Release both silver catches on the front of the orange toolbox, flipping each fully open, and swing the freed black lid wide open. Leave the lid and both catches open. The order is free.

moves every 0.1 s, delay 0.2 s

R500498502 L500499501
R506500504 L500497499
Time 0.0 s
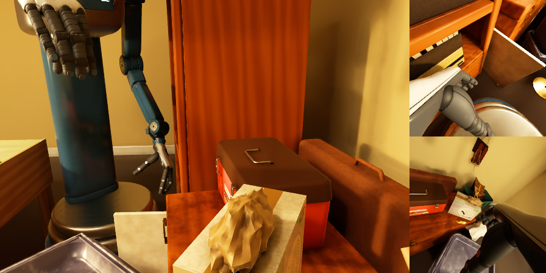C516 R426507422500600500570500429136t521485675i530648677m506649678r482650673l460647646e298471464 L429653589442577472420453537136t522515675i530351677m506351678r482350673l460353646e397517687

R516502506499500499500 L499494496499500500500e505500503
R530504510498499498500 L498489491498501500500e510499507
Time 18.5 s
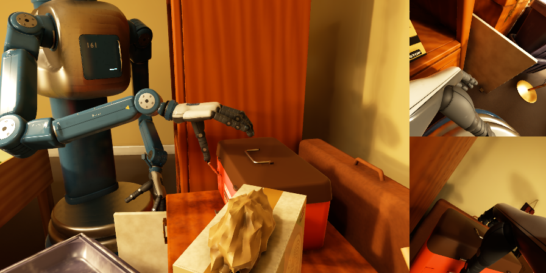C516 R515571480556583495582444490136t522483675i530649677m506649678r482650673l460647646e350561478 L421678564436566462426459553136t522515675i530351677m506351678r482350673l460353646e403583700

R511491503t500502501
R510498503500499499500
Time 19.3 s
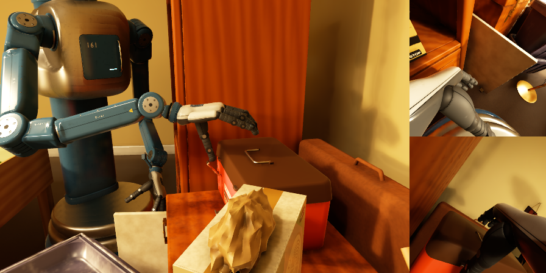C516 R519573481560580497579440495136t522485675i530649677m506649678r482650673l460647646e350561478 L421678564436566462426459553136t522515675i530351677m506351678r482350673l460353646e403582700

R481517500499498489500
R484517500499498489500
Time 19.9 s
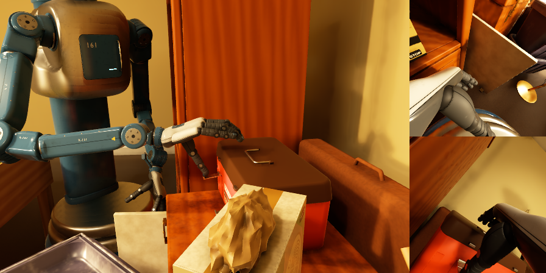C516 R510582481577564498564423499136t522485675i530649677m506649678r482650673l460647646e335567482 L421678564436566462426459553136t522515675i530351677m506351678r482350673l460353646e403582700

R499502502500500499500
R500501501t500497499
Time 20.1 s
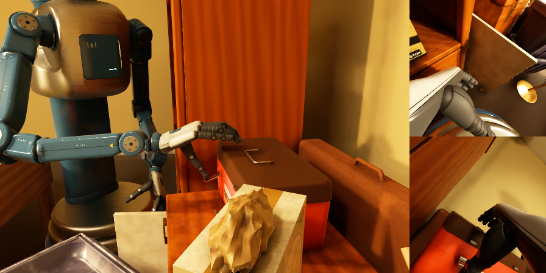C516 R510583481579562499562421499136t521487676i530649677m506649678r482650673l460647646e335568483 L421677564436566462426459553136t522515675i530351677m506351678r482350673l460353646e403582700

hold
Rt500501500i500499500m500499500r500499500
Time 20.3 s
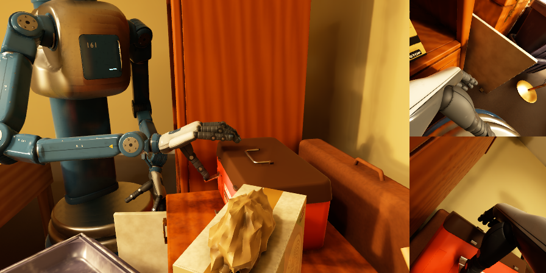C516 R510583482579562498562421499136t521487676i530649677m506649678r482650673l460647646e334568483 L421678564436566462426459553136t522515675i530351677m506351678r482350673l460353646e403582700

R499498500t500506501i500496501m500496500r500496500l500497502
R498493500500500498500t500509501i500493501m500492500r500492500l500495503
R497488501500500496500t500511501i500491501m500490500r500490500l500492504
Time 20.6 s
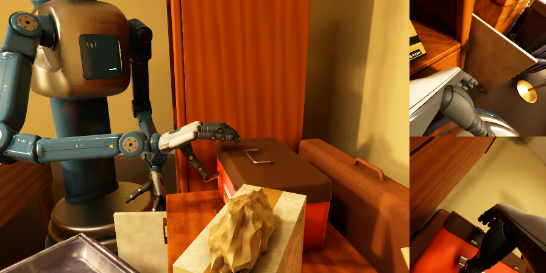C516 R509583481579562499562421499135t521490676i530646678m506647678r482647673l460646647e334568483 L421678564436566462426459553136t522515675i530351677m506351678r482350673l460353646e403583700

R496486502500500495500t500511500i500490500m500489500r500490500l501492504
R498486501500500495500t500510500i500490500m500489500r500490500l501492504
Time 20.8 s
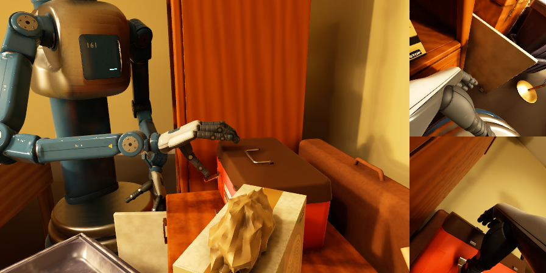C516 R509580482581559499559419499121t522497677i530639678m506640678r482640673l460639650e334568483 L421678564436566462426459553136t522515675i530351677m506351678r482350673l460353646e403583700

R500488501500500495500t500509500i500490500m500489500r500489500l500493503
R501492502500500495500t500509500i500490500m500489500r500489500l500492503
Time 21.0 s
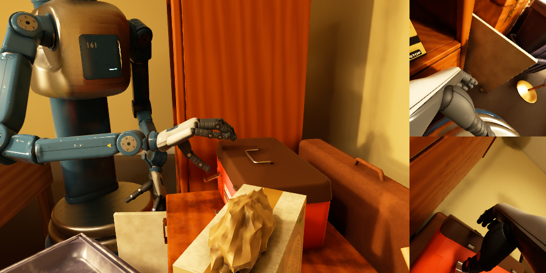C516 R508578482582557499557418499110t522503677i530634678m506635678r482636673l461636652e333569484 L421677564436566462426459553136t522515675i530351677m506351678r482350673l460353646e403582700

R502496502500501495500t500510500i500489500m500489500r500489500l500491503
R503498502499501496500t500508500i500489500m500489500r500489500l500490501
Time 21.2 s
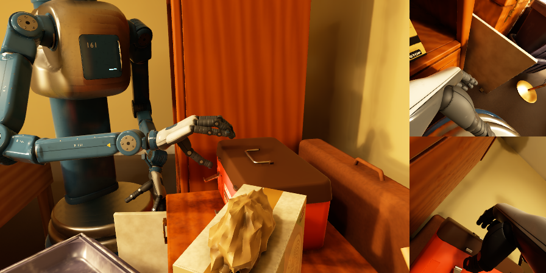C516 R509576482584554499554416499098t522508677i530628678m506628678r482628673l461631654e333570485 L421678564436566462426459553136t522515675i530351677m506351678r482350673l460353646e403582700

R504500503499500496500t500504500i500498500m500498500r500495500l500495500
R503501502500500496500t500497500i500500499m500499500r500499500l500498500
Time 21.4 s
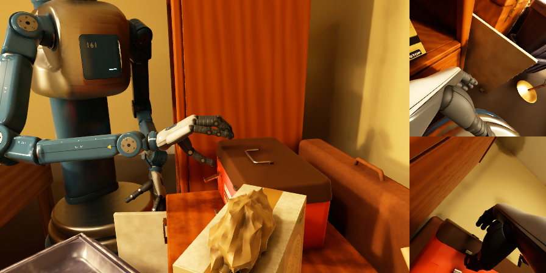C516 R510575482586551498551414499083t522515677i530619678m506619678r482620673l461622655e334571487 L421678564436566462426459553136t522515675i530351677m506351678r482350673l460353646e403582700

R502503502t500499500i500498500m500498500r500499500
R501503501500501498500t500502500i500498500m500499500r500498500l500498500
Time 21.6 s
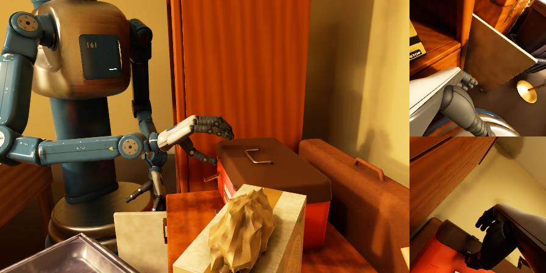C516 R511576482587549498549413499086t522513677i530620678m506620678r482620673l461622655e334572488 L421678564436566462426459553136t522515675i530351677m506351678r482350673l460353646e403582700

R500504502t501519498i500491500m500495499
R499506502500500499500t500500499i500499500m500498500l500499500
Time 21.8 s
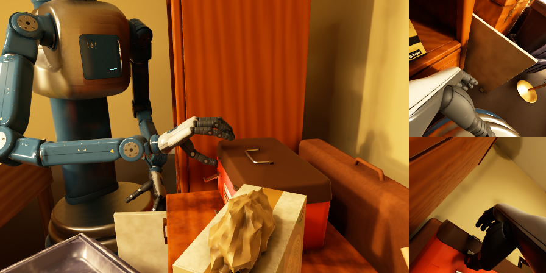C516 R511577482588548497548412498083t522514677i530618678m506618678r482619673l461622655e335573489 L421678564436566462426459553136t522515675i530351677m506351678r482350673l460353646e403582700

R500505501t499498500m500499500
R500504500t500493500i500503500
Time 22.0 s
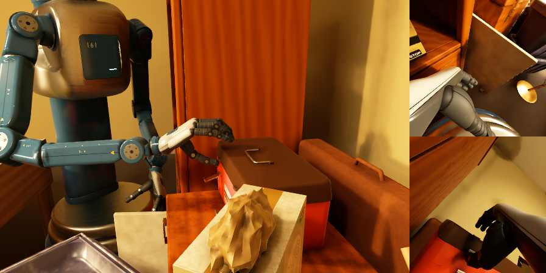C516 R511578483588547497547412498072t522522676i530614678m506616677r482618673l461620655e335573490 L421678564436566462426459553136t522515675i530351677m506351678r482350673l460353646e403582700

R499503501t500498500
R498502501
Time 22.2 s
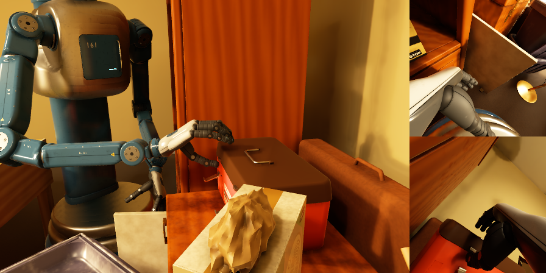C516 R511580483588547497547412498080t521516676i530617678m506617678r482618673l461621655e335573490 L421678564436566462426459553136t522515675i530351677m506351678r482350673l460353646e403582700

Rt500501500
hold
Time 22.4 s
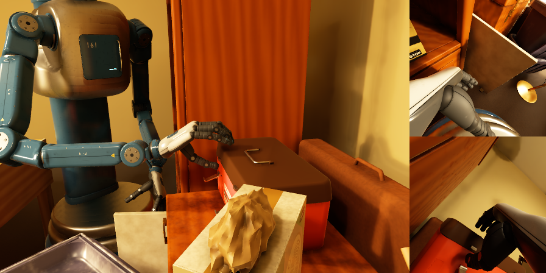C516 R511580483588547497547412498080t521516676i530617678m506617678r482618673l461621655e335573490 L421678564436566462426459553136t522515675i530351677m506351678r482350673l460353646e403582700

hold
R500499500
R502499499
R503499499500501500500
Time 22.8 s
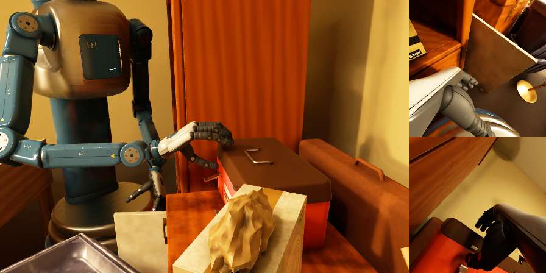C516 R511580483588547497547412498079t521516676i530617678m506617678r482618673l461621655e335573490 L421678564436566462426459553136t522515675i530351677m506351678r482350673l460353646e403582700

R504500499
R503501499
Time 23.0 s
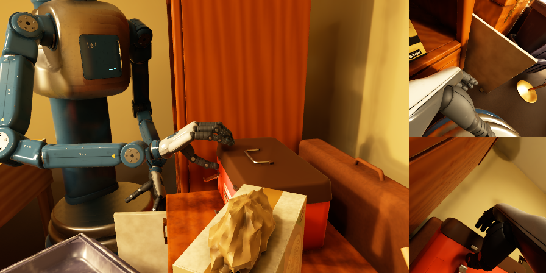C516 R512580482588547497547412498079t521516676i530617678m506617678r482618673l461621655e336573490 L421678564436566462426459553136t522515675i530351677m506351678r482350673l460353646e403582700

R504499499
R504499501
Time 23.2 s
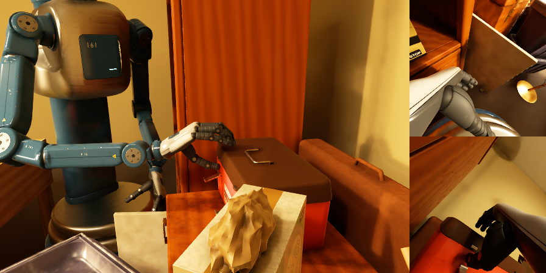C516 R513581482588547497547412498079t521516676i530617678m506617678r482618673l461621655e337574490 L421678564436566462426459553136t522515675i530351677m506351678r482350673l460353646e403582700

R504499502
R499499501
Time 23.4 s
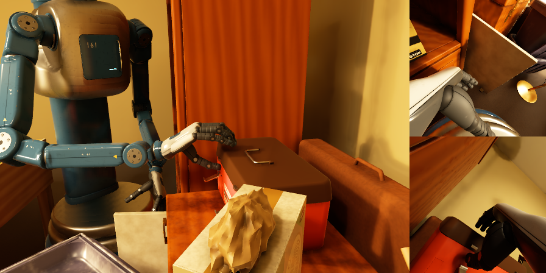C516 R513581482588548497548412498080t521516676i530617678m506617678r482618673l461621655e337573490 L421677564436566462426459553136t522515675i530351677m506351678r482350673l460353646e403582700

hold
R498499500
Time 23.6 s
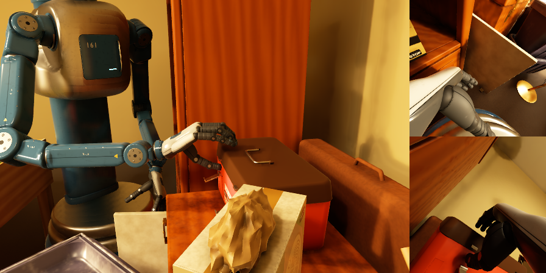C516 R513581482588548497548412498080t521516676i530617678m506617678r482618673l461621655e337573490 L421678564436566462426459553136t522515675i530351677m506351678r482350673l460353646e403582700

hold
hold
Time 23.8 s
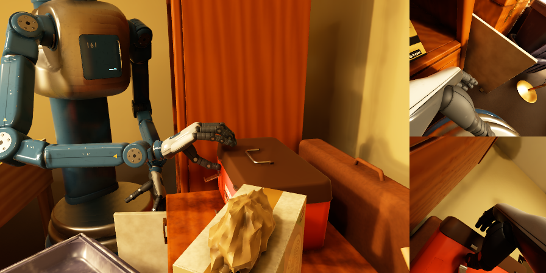C516 R513581482588548497547412498079t521516676i530617678m506617678r482618673l461621655e337574490 L421678564436566462426459553136t522515675i530351677m506351678r482350673l460353646e403582700

hold
R499495501
R498491501
R499486501500500501500
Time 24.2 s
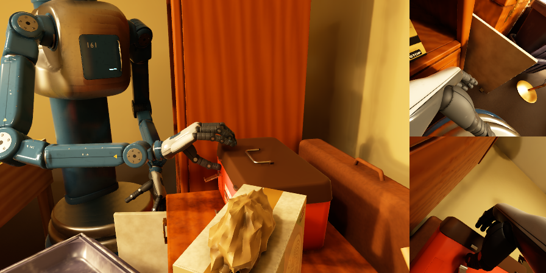C516 R513580482588547497547412498079t521516676i530617678m506617678r482618673l461621655e337574490 L421678564436566462426459553136t522515675i530351677m506351678r482350673l460353646e403582700

R501483500500500503500
R503478501500500504500
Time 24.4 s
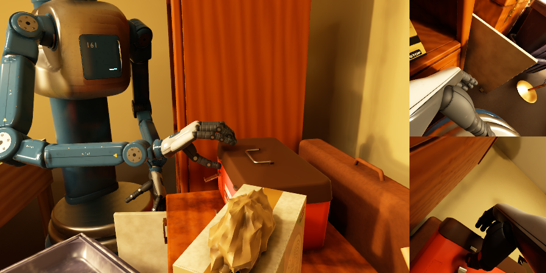C516 R513578482588547497547412498079t521516676i530617678m506617678r482618673l461621655e337573490 L421678564436566462426459553136t522515675i530351677m506351678r482350673l460353646e403582700

R504474501500500506500
R508469501500500509500
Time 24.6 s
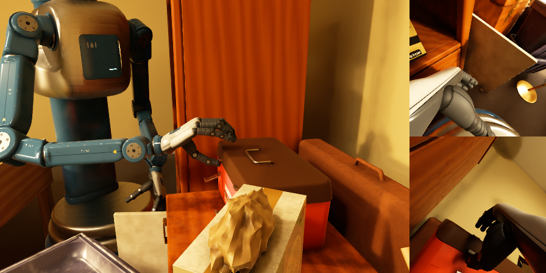C516 R513574482586551497551414498082t521514676i530617678m506617678r482618673l461621655e337572489 L421678564436566462426459553136t522515675i530351677m506351678r482350673l460353646e403582700

R513466500500500513500t501503500
R517464501501499516500t501504500
